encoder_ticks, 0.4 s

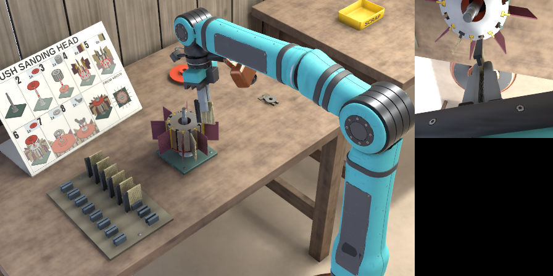R joints -7 -3 100 4 95 159, 575 75 995, -22 4 -98, 45 -88 -14, 3. Camera -522 830 2025, 62 -43 -65, -59 -81 -3
1971,2014,3185,2090,3132,3859,3

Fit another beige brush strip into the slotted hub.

1964,1993,3221,2072,3059,3854,1
